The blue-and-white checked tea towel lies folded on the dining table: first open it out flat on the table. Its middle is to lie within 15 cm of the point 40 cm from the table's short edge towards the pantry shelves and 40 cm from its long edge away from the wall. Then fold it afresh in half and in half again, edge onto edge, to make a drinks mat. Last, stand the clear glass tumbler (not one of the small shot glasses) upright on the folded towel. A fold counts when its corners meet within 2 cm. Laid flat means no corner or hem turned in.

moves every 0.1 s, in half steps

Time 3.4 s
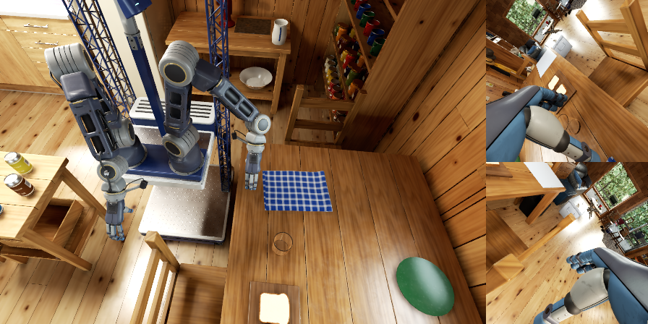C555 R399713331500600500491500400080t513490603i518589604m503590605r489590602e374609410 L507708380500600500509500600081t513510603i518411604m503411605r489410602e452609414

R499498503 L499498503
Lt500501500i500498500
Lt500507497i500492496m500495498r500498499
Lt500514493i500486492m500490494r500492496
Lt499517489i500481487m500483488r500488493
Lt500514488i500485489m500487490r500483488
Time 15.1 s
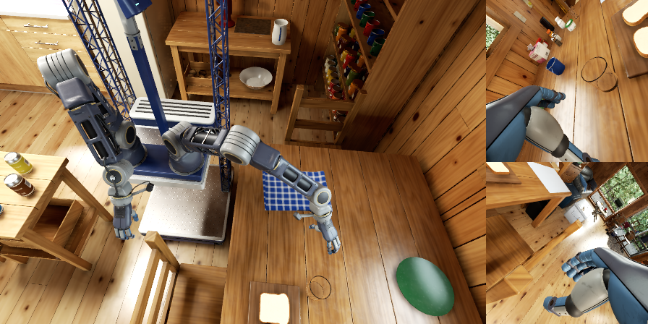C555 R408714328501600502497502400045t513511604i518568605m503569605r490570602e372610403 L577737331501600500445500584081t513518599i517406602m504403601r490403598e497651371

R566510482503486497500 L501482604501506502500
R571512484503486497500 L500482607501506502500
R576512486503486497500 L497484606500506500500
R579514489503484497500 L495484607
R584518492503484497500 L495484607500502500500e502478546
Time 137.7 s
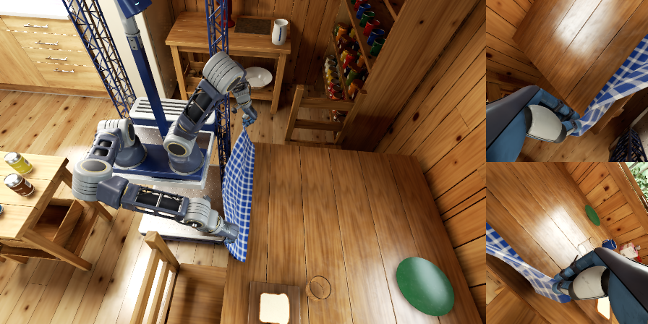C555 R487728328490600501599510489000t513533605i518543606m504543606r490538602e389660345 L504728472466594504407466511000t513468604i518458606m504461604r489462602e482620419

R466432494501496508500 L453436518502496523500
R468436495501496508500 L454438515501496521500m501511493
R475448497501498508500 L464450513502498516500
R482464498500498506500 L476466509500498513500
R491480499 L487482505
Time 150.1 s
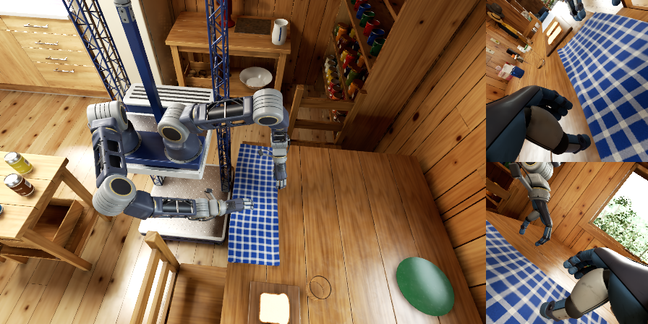C555 R501755374548582532586449502060t513503604i518576605m503575605r489576602e400677339 L543762405500600500488500599045t513489605i518432605m503433605r490432602e520643404

R431508567531500474500 L491518441498538501500
R444512555527504470500 L492510462498524501500
R456520542523506470500 L496502482499512498500
R466530530517508470500
R476540522510506470500e486584520 L501498502500500500500
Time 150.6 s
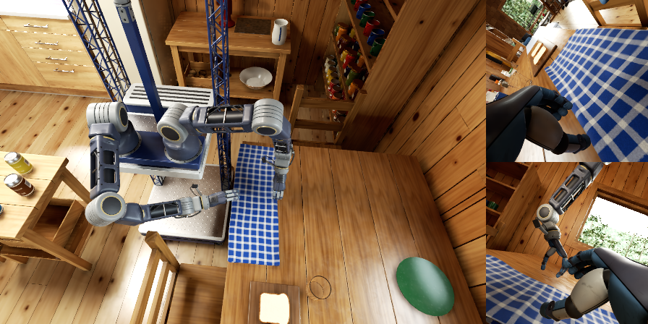C555 R488759388568557546569429485060t513503604i518576605m503575605r489576602e385700338 L541765395500600500509500600044t513489605i518432605m503433605r490432602e520646398

R484548519504504471500e512570525
R486554520498502471500e535558530
R487558522492500469500e552550536 L499498503
R488556526490496467500e560548541
R490552530486492469500e564544546
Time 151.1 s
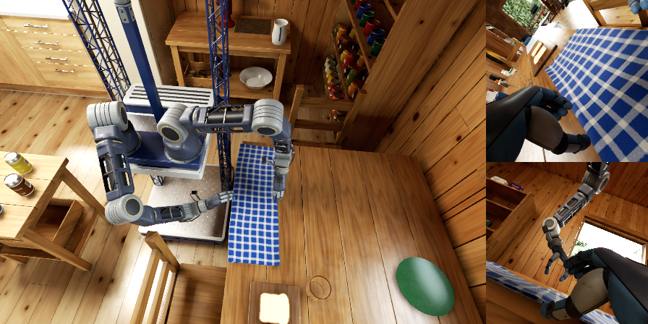C555 R485773394582536545546412487060t513503604i518576605m503575605r489576602e395716347 L541765395500600500509500600044t513489605i518432605m503433605r490432602e520646398

R490544531488490473500e558540547
R490532531489490476500e548534542
R493518522492494486500e527520526
Re510508509
hold
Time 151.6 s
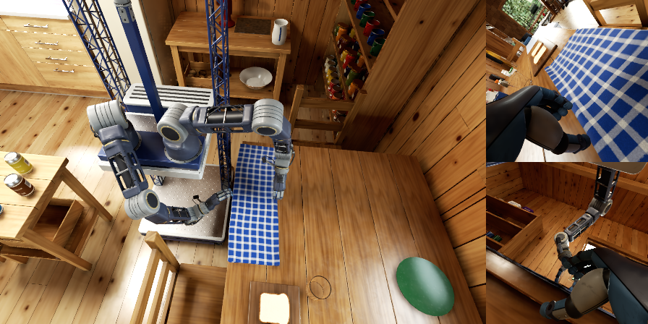C555 R483781400584526548531405498060t513503604i518576605m503575605r489576602e405723355 L541765395500600500509500600044t513489605i518432605m503433605r490432602e520646398

hold
hold
hold
R515494501e522494507
R535490502e542486514
R544486503e549482518
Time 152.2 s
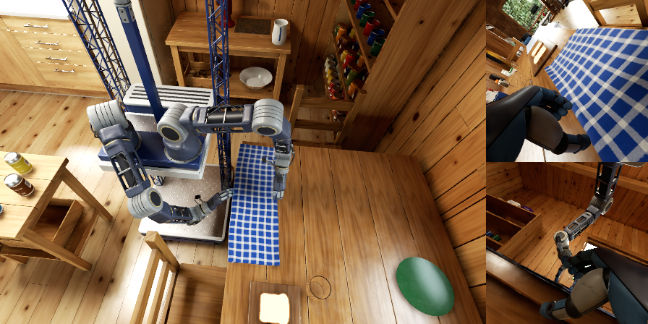C555 R487780399584526548531405497060t513503604i518576605m503575605r489576602e409721357 L541765395500600500509500600044t513489605i518432605m503433605r490432602e520646398

R541484502e544480515
R528480500e531482508
R515476501
R505474502
R501476502
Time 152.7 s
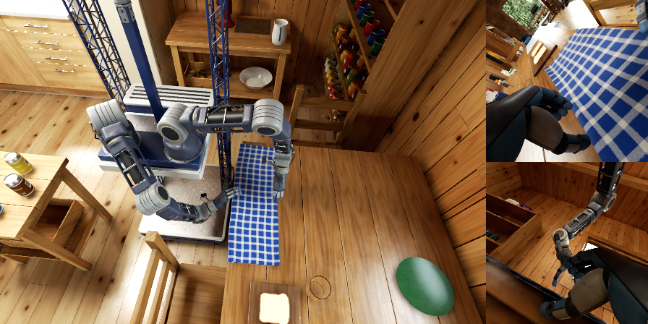C555 R494775399584526547531405497060t513503604i518576605m503575605r489576602e416716358 L541765395500600500509500600044t513489605i518432605m503433605r490432602e520646398

R500474500
R501474502
R503478501
R505484502
R504490500
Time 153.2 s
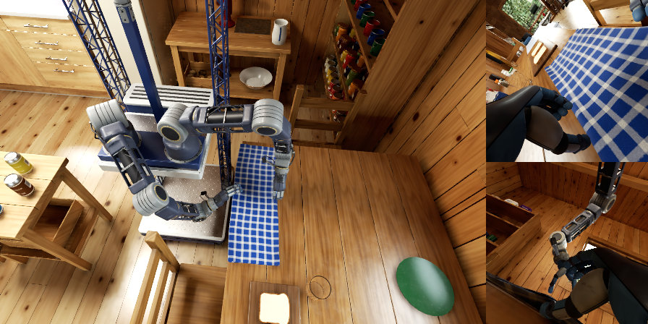C555 R495769399584526547531405497060t513503604i518576605m503575605r489576602e416711355 L541765395500600500509500600044t513489605i518432605m503433605r490432602e520646398

hold
hold
R499498503
hold
hold
R499500503
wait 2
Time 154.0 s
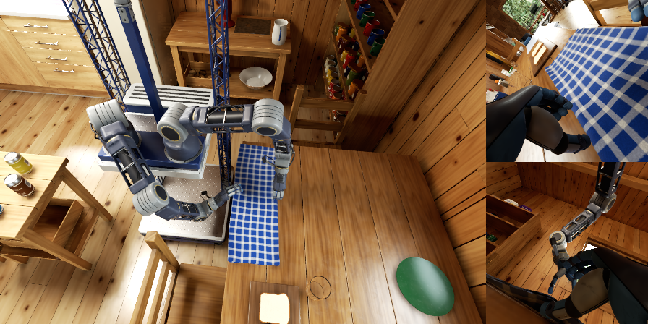C555 R495769399584526547531405497060t513503604i518576605m503575605r489576602e416711355 L541765395500600500509500600044t513489605i518432605m503433605r490432602e520646398

hold
R501500502t500513500i500487500m500488500r500489500 L500516500
R501502502 L502532499
R503504501t500512500i500487500m500488500r500489500 L504538500
R503504501t500510500i500493500m500490500r500489500 L504532500
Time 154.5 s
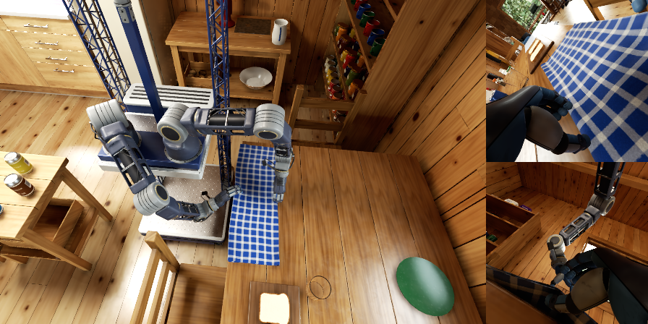C555 R495770399584526547531405497034t513515605i518562605m503563605r489564602e417712356 L542772395500600500509500600044t513489605i518432605m503433605r490432602e521651398

R503504501t500505500i500495500m500495500r500495500 L501520502
R501502502i500496500m500495500r500495500
R501502502t500499500i499500500m500499500r500495500
R501504502t501509498i500495499m500497499r500494500
Rt500503500i500498500m500499500r500499500
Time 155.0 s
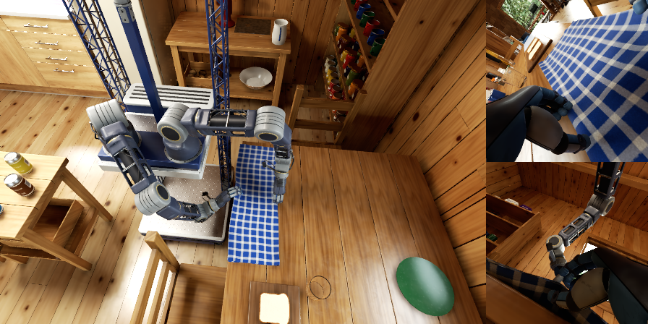C555 R496771399584526547531405497021t513523604i518556605m503557605r489555603e417713357 L542774395500600500509500600044t513489605i518432605m503433605r490432602e522654398

R498502501t500510498i500495499m500497499r500497500
R496504501t499498500i500502500m500501500r500501500
R496504501t500498501i500501501r500502500
R497502503t500496501i500502501m500501501
R497502503
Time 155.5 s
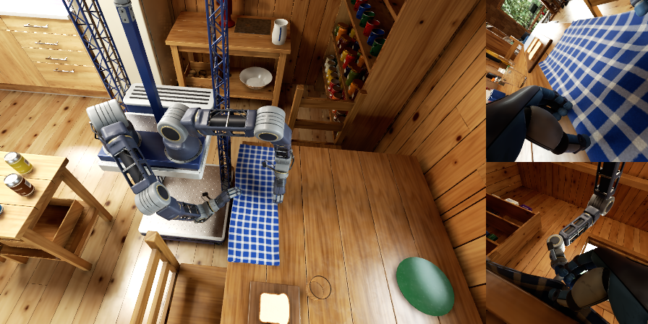C555 R496772399584526547531405497021t513522604i518557605m503557605r489557603e417714357 L542774395500600500509500600044t513489605i518432605m503433605r490432602e522654398

hold
R498500501
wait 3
R499500503t500505500i500495500m500495500r500494500
R496502501 L500500500
R496504501t500505500i500494500m500494500r500494500 L500506500
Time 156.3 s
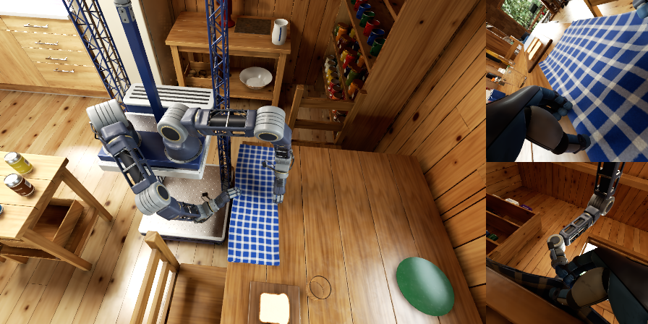C555 R495773399584526547531405497015t513525604i518553606m503553606r489553603e417715357 L542774395500600500509500600044t513489605i518432605m503433605r490432602e522654398

R496504501t500504500i500494500m500494500r500494499 L498512501
R497504503t500504500i500494500m500494500r500494499 L499516503
R497502503t500504500i500494500m500494500r500494500 L499516503
R497502503t500504500i500494500m500494500r500495500
R496504501t500505500i500494499m500494500r500495500
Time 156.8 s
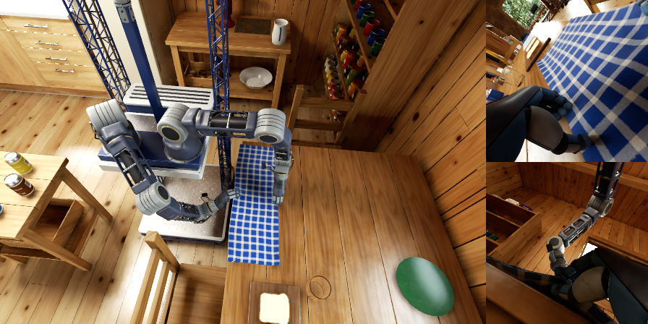C555 R495774399584526547531405497001t513531605i518545606m503544606r489544602e416716358 L542777394500600500509500600044t513489605i518432605m503433605r490432602e523657398

Rt500505500i500493498m500494499r500495500
Rt500507499m500494499r500495500 Lt499499500m500499500
Rt501511497i499493498m500495498
Rt503528487i498484493m501490495 Li500501500
Rt506542474i497475486m502486491
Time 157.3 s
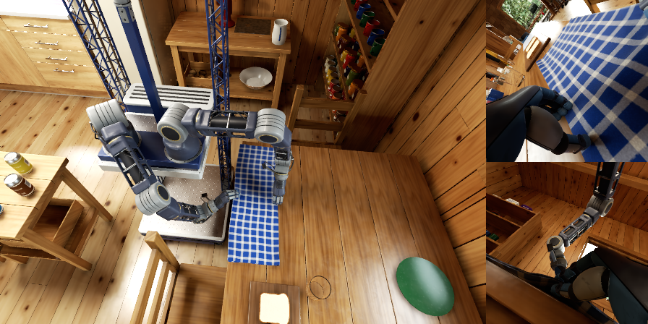C555 R494775399584526547531405497000t513531606i518542605m502541607r489538602e416716358 L542777395500600500509500600045t513489605i518432605m503432605r490432602e523657398

Rt507545470i497473484m503484490
Rm503485491
hold
Lm500499501
Rm502484490 Lt499495500i500505500m500505500r500505500
hold
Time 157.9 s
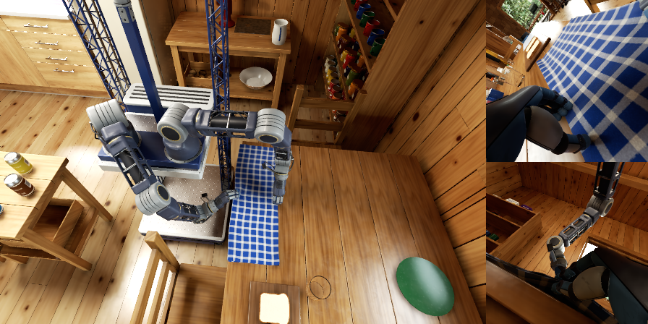C555 R495775399584526547531405497000t514533605i518543606m503541607r489538602e416716358 L542777394500600500509500600042t513488605i518434605m503434605r490434602e523657398

Lt500495500i500505500m500505500r500505500
Lt500495500i500505500m500505500r500505500
Li500505500m500505500r500505500
Lt500495500i500505500m500505500r500506500
Lt500495500i500505500m500505500r500506500
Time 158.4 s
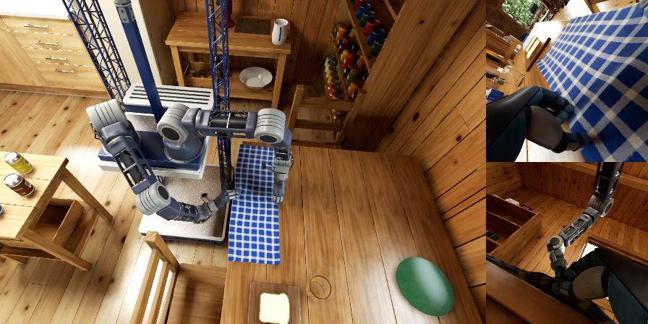C555 R494775399584526547531405497000t514533605i518543606m503541607r489538602e416716358 L543777395500600500509500600033t513486605i518439605m503441605r490442602e523657398

Lt500494500i500505500m500505500r500506500
Lt500494500i500505500m500505500r500506500
Lt500493500i500506500m500505500r500506500
Lt500492500i500506500m500505500r500506500
Lt500492500i500507500m500505500r500506500
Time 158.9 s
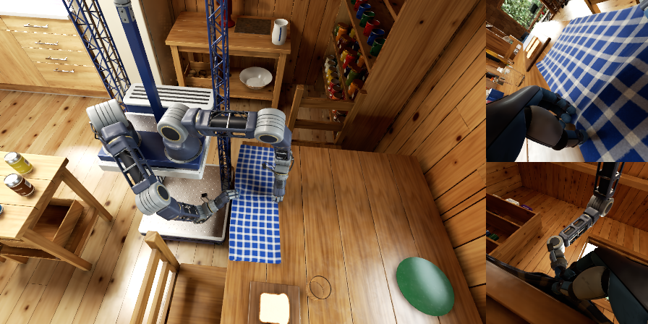C555 R494775399584526547531405497000t514533605i518543606m503541607r489538602e416716358 L543777394500600500509500600023t513482605i518444606m503449605r490452603e523657398

Lt500491499i499507499m500505500r500506500
Lt500491499i499508499m500505500r500506500
Lt500491499i500508499m500505500r500506499
Lm500505500r500506499
Lt500493500i500506500m500505500
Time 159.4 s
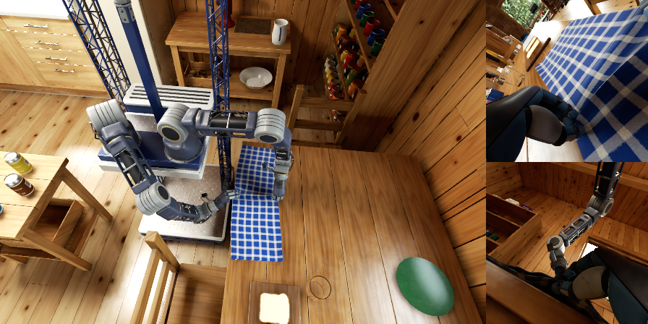C555 R495775399584526547531405497000t514533605i518543606m503541607r489538602e416716358 L543777395500600500509500600007t512474605i518452606m503456606r489461602e523657398

Lt500493500i500506500m500505500
Lt500498499i500507499m500505499
Li500508498m500504500
Lt501487496i499508497m500502498
Lt503471488i498515493m501506496
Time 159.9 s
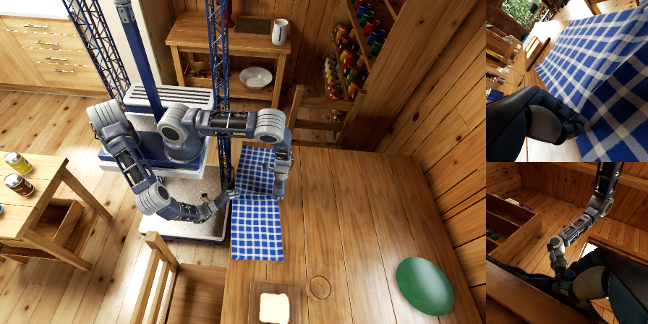C555 R494775399584526547531405497000t514533605i518543606m503541607r489538602e416716358 L543777395500600500509500600000t512470604i518458605m503462604r490462602e523657398

Lt506459477i497521488m501509493
Lt507459473i497524486m501510494
Li498525485
hold
hold
Lt507461474i497526485
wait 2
Lt507461473
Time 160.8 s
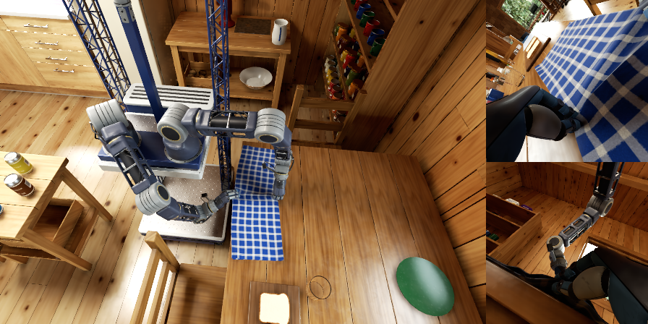C555 R495775399584526547531405497000t514533605i518543606m503541607r489538602e416716358 L543777395500600500509500600000t512465604i518456606m504466603r490462602e523657398

Li497527484m501508495
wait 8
R501490502 L498498501
R503472501 L500488500
R504462500 L503474501
R507460502 L503466501
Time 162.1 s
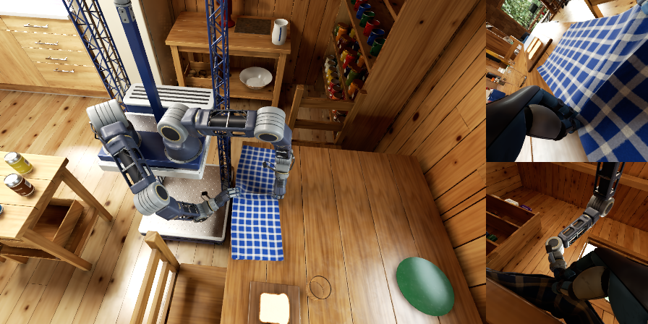C555 R495769399584526547531405497000t514533605i518543606m503541607r489538602e417712356 L543773394500600500509500600000t512464604i518456606m504466603r490462602e522655398

R505468502 L501468502
L501470502
L501476502
hold
hold
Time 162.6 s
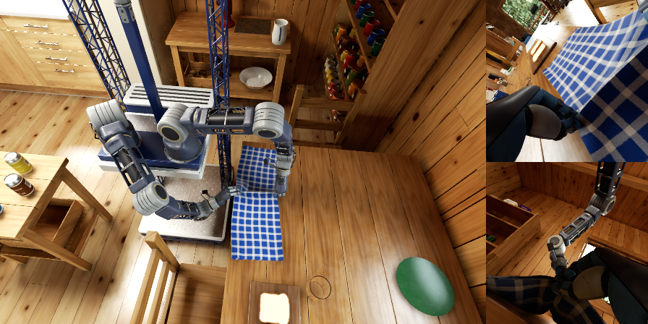C555 R496767399584526547531405497000t514533605i518543606m503541607r489538602e417709355 L543768394500600500509500600000t512464604i518456606m504466603r490462602e521649397

hold
R500494500 L501496502
R506476493 L509478495
R516454485501500502500 L516456485
R527430475501500504500 L526432473
R535412468500498506500 L532416466
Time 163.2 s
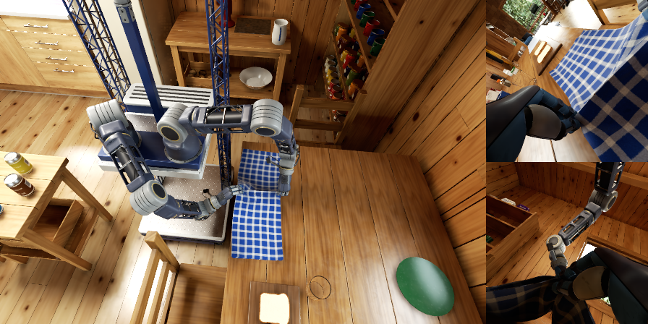C555 R500758396584527548532405497000t514533605i518543606m503541607r489538602e417701352 L547760391500600500509500600000t512464604i518456606m504466603r490462602e518643395

R538404464501498508500 L536408465
R537402462501500508500 L537408462
R535404457500500506500 L535410457
R533406451500498506500 L534412453
R528414444500498506500 L529416446
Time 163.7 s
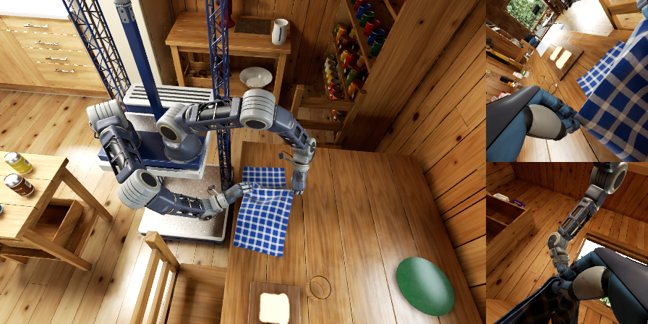C555 R510732384581533549539408497000t514533605i518543606m503541607r489538602e417677347 L557736379500600500509500600000t512464604i518456606m504466603r490462602e509630390

R524418440501500504500 L524422440
R520426433501500504500 L520428435
R517432427 L516432430
R514436424499500503500 L513438427
R512438423501500502500 L512440423
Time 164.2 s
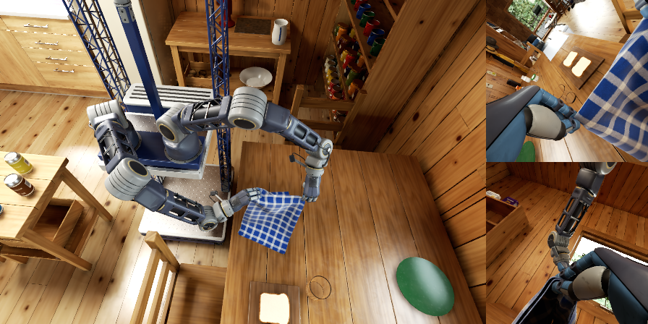C555 R515713365579535550542410496000t514533605i518543606m503541607r489538602e414662347 L562717360500600500509500600000t512464604i518456606m504466603r490462602e502624383

R511440421501500502500 L512442423
R511440421501500504500 L511442421
R511440421 L511442421
R511440421499500503500 L512442423
R512442423499500503500 L512442425
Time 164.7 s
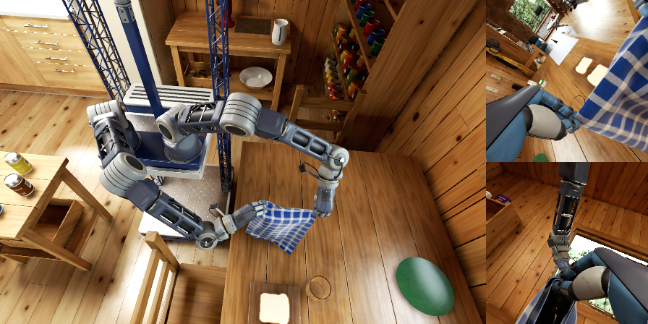C555 R518697343578537550545411496000t514533605i518543606m503541607r489538602e413657347 L565702339500600500509500600000t512464604i518456606m504466603r490462602e497624376

R509444428501500502500 L511446427
R507458446501500502500 L508458448
R505472468501500502500 L503472467
R501486487 L501486487
hold
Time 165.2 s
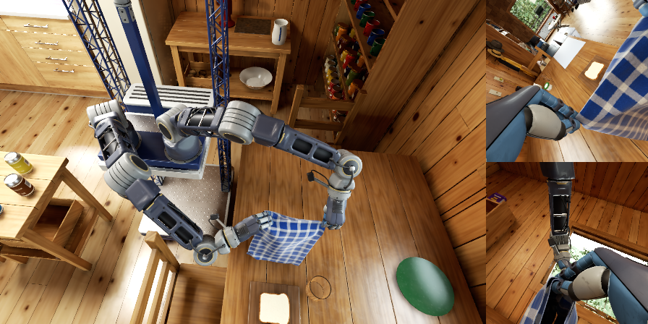C555 R520688330577538551547412496000t514533605i518543606m503541607r489538602e415658348 L567693326500600500509500600000t512464604i518456606m504466603r490462602e497627372

hold
hold
hold
hold
hold
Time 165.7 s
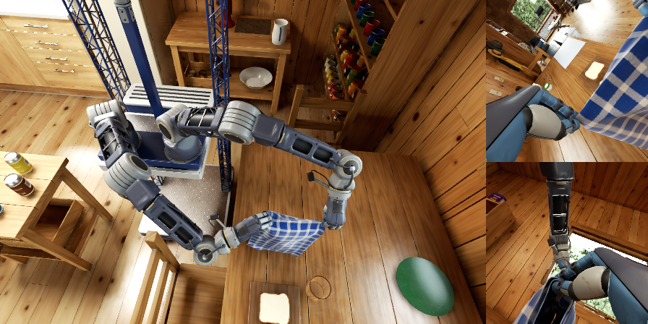C555 R520688330577538551547412496000t514533605i518543606m503541607r489538602e415658348 L567693326500600500509500600000t512464604i518456606m504466603r490462602e497627372

hold
hold
hold
hold
L499496503
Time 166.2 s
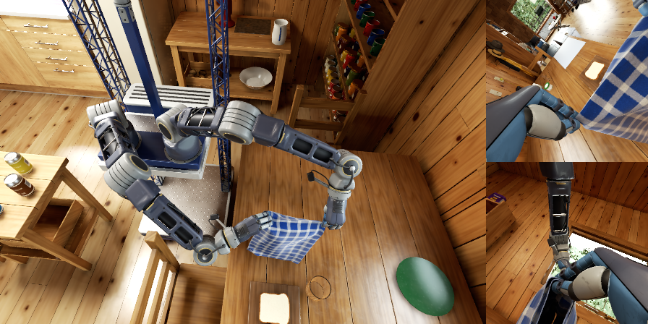C555 R520688330577538551547412496000t514533605i518543606m503541607r489538602e415658348 L567693326500600500509500600000t512464604i518456606m504466603r490462602e497627372

hold
hold
hold
hold
Le497504493
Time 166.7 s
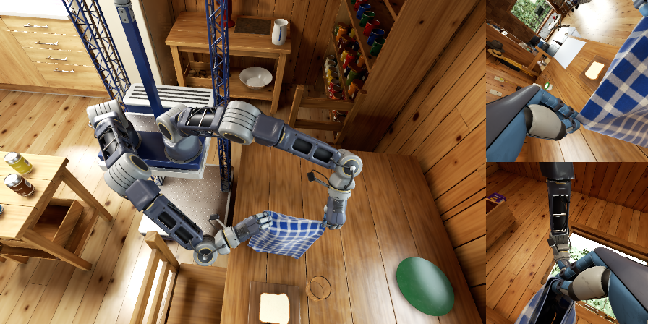C555 R520688330577538551547412496000t514533605i518543606m503541607r489538602e415658348 L568693326500600500509500600000t512464604i518456606m504466603r490462602e497627372

Le492512478
L497498503e490520467
Le489524466
Le489526466
Le491528465
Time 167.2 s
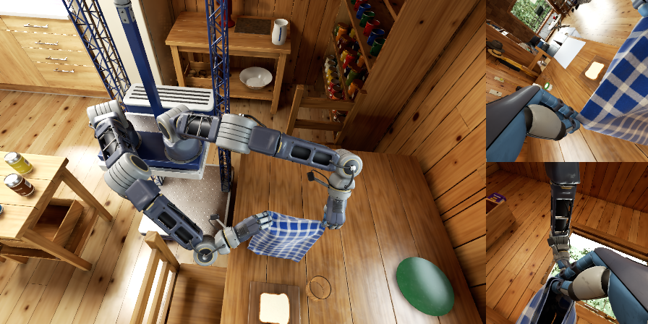C555 R520688330577538551547412496000t514533605i518543606m503541607r489538602e415658348 L567693326500600500509500600000t512464604i518456606m504466603r490462602e494632364

Le492532467
L499498503e492534469
Le496538472
Le496538474
Le496542474
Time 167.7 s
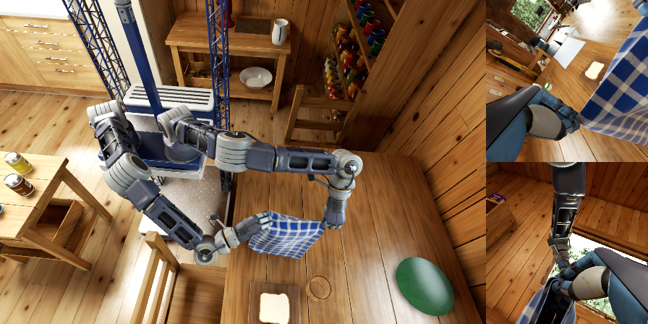C555 R520688330577538551547412496000t514533605i518543606m503541607r489538602e415658348 L568693326500600500509500600000t512464604i518456606m504466603r490462602e492641356

L499496503e500542477
Le501544480
Le502548482
R499510515496500500500 L499512515
R499530532492500501500 L499530532
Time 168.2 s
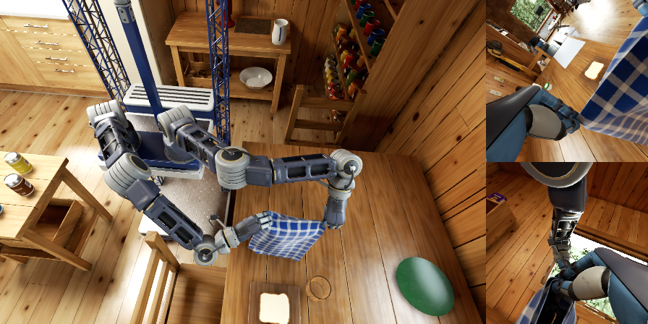C555 R520689331577539550547412497000t514533605i518543606m503541607r489538602e415658348 L568694327500600500509500600000t512464604i518456606m504466603r490462602e493652351

R501544549488500502500 L501544547e505524496
R502552557485500501500 L501552555e510530498
R504554561483498500500 L503554559
R502556563484498502500 L505552558
R502554563484500502500 L504552556
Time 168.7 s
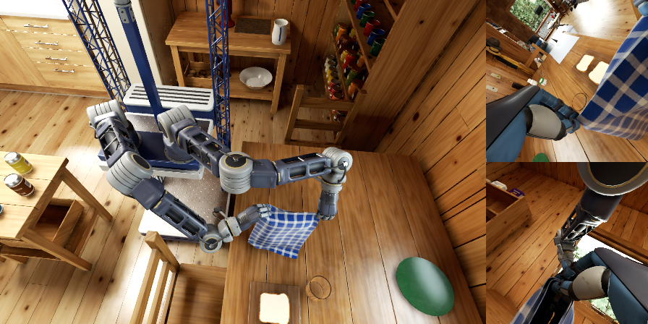C555 R522704345576546545548412509000t514533605i518543606m503541607r489538602e417658349 L569708341500600500509500600000t512464604i518456606m504466603r490462602e495659351

R502554563482500503500 L502552557
R502554561481500501500 L503552559
R502554561481500501500 L502552557
R504554562484500502500 L502552557
R504554562482500503500 L502550557
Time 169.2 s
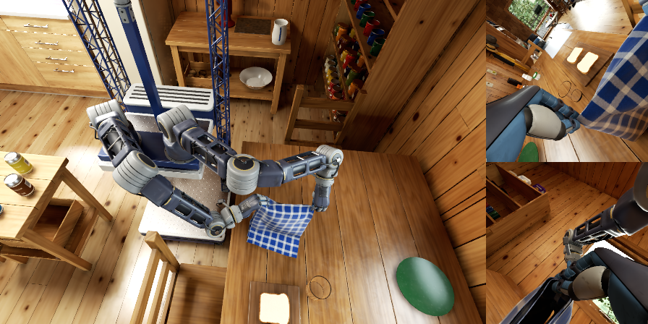C555 R523719361576554537549416523000t514534605i518544606m503541607r489538602e421660351 L570723356500600500509500600000t512464604i518456606m504466603r490462602e500665355

R502556561481500501500e514516508 L502552557
R502556561481500501500e515522507 L502552557
R504556561480500503500e516520509 L502554557
R502554561480500503500e522520513 L501552555
R502554561481500501500 L504552556
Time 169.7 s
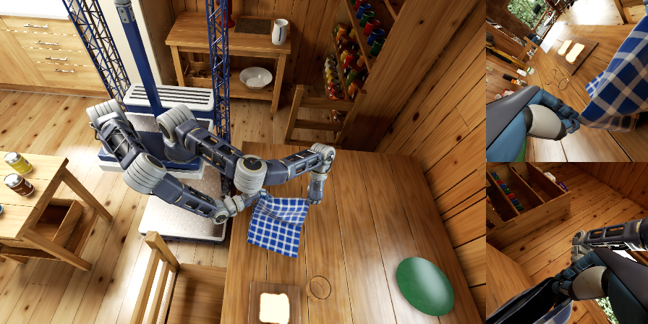C555 R524735377575561526550422537000t514534605i518544606m503541607r489538602e425665354 L571738370500600500509500600000t512464604i518456606m504466603r490462602e507674361

R502556561481500501500 L503552554
R504556561479500501500 L501554555
R503556559477500502500 L501554555
R503558559475500503500 L503554554
R503558559473500502500 L503554552e518542536
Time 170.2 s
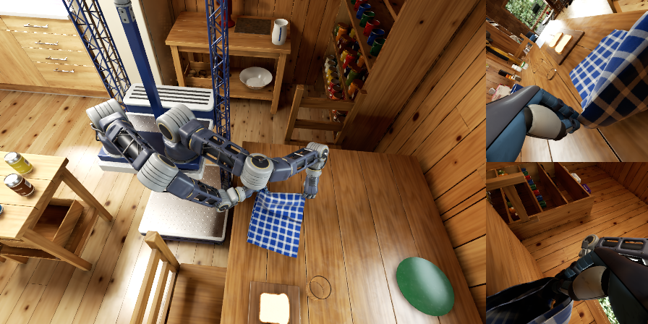C555 R526752392574566513552432552000t514534605i518544606m503541607r489538602e433672359 L573753385500600500509500600000t512464604i518456606m504466603r490462602e513683370

R503560559473500502500 L503554552
R503560559473500502500 L503554552
R502556561471500502500 L503552554
R502550563471500502500 L502548557
R502540563475500503500 L503536559
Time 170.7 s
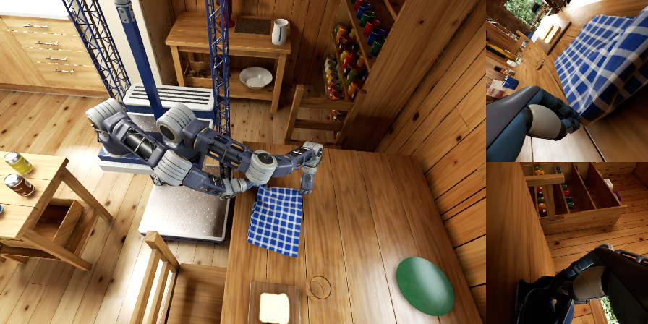C555 R527768407572569496553448568000t514534605i518544606m503541607r489538602e442679370 L574768399500600500509500600000t512464604i518456606m504466603r490462602e518693382

R504528561482500503500 L503526559
R503518559485500501500 L502516557
R501510555487500500500 L503510552e508518540
R501504536491500499500 L501504536
R501500515 L499502515
